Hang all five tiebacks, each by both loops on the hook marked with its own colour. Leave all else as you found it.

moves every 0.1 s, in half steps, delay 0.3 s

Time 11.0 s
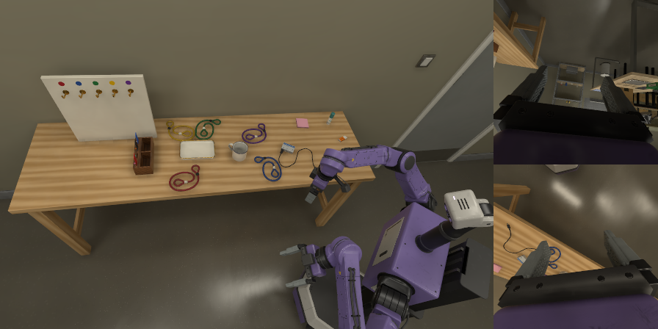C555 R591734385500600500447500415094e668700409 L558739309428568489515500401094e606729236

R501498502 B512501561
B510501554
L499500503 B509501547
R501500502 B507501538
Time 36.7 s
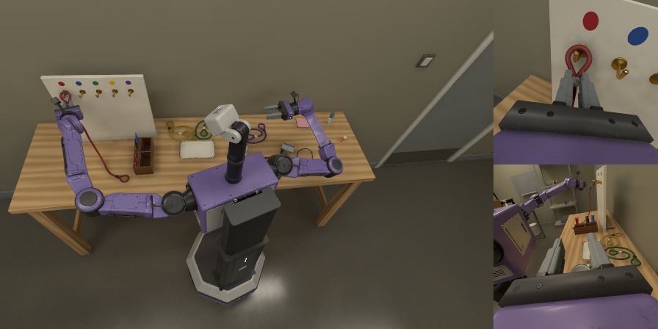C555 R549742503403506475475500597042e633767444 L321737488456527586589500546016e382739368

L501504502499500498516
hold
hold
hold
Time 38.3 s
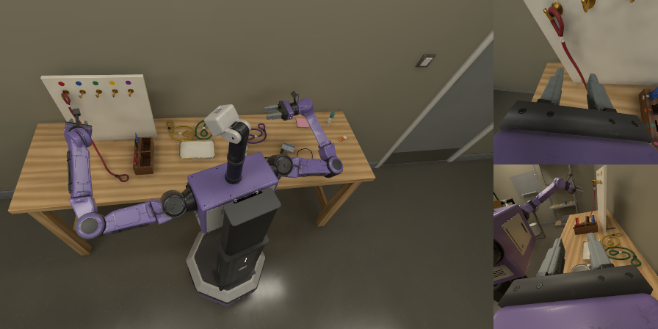C555 R549742503403506475475500597042e633767444 L339744464458548577586548518043e386749349

L591586445401588556500
L588590449403594550500
L583596452406600543500
L580608454408604535500
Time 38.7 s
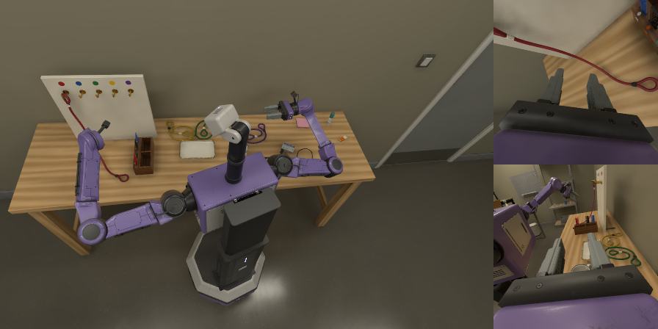C555 R549742503403506475475500597042e633767444 L355758453464573558552568448043e388752345

L572618457412606527500
L558628461418602518500
L547630469430596510500
L531614477446576505500
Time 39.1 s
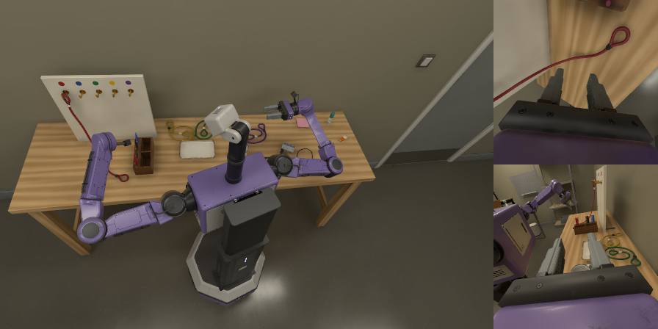C555 R549742503403506475475500597042e633767444 L366771446470587538505542409043e387751346

L519588485462554501500
L509554492478530500500
hold
hold
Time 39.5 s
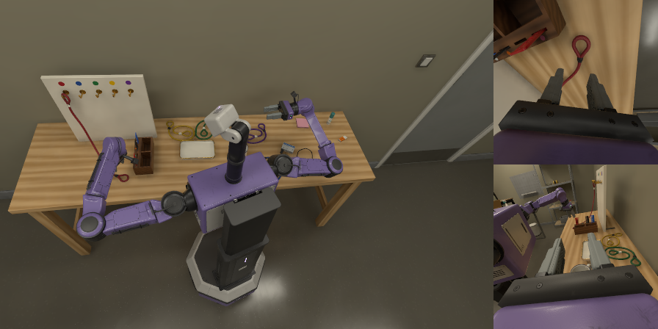C555 R549742503403506475475500597042e633767444 L374791441477596517456506410043e386750349

hold
hold
L488504503498494489497
L475512509493484478500
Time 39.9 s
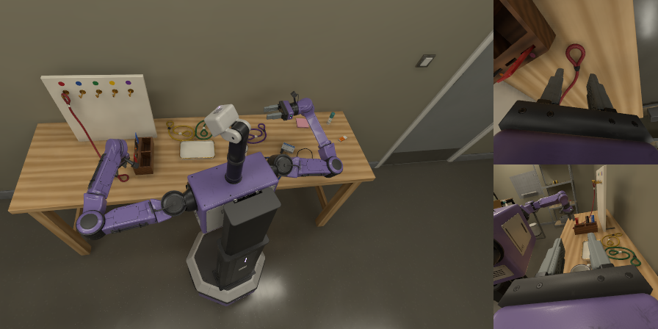C555 R549742503403506475475500597042e633767444 L374796441479597513448500414043e385750350

L453524517486472461500
L441538523481464450500
L439556521478464449500
L447570518481468457500e484492580
L466582510487478473500
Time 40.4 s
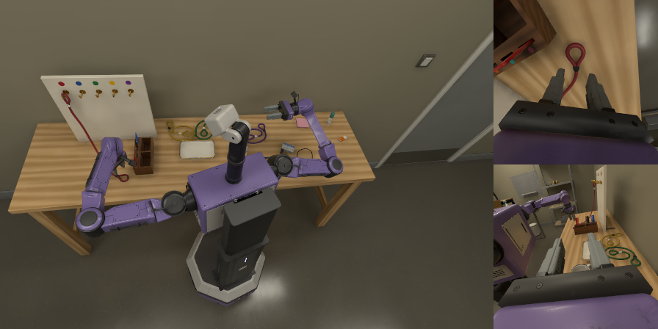C555 R549742503403506475475500597042e633767444 L370798442490599507456502410040e383747357

L482586505
L494572502
L498552501
L500528500
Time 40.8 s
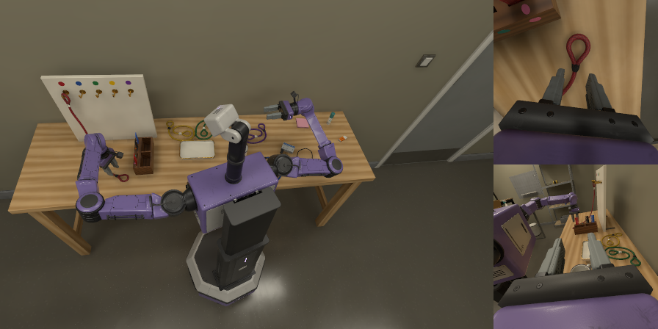C555 R549742503403506475475500597042e633767444 L362809445513599496472500404040e381746368

L500514500501500502461
hold
hold
hold
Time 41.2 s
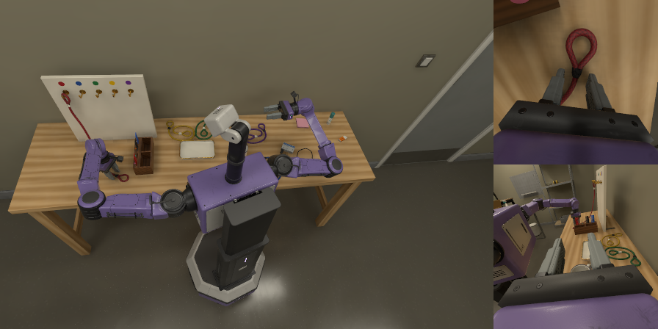C555 R549742503403506475475500597042e633767444 L362817445514599496473500404040e381747369

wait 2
L497484502503494501500
L491464504508486502500
L475430509519470504500
L458402516529454505500
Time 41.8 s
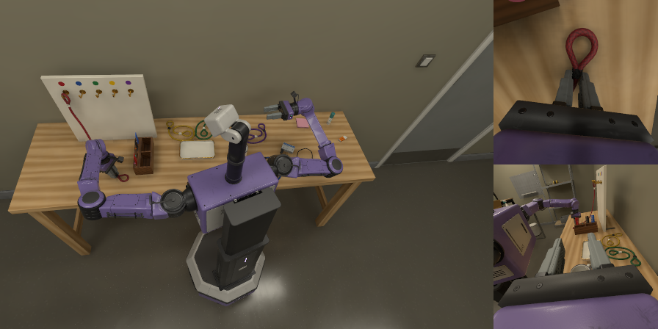C555 R549742503403506475475500597042e633767444 L362817445513599496473500404015e381747369

L438384522538438503500
L422376528546428501500
L409378529552422495500
L401382532555422490500
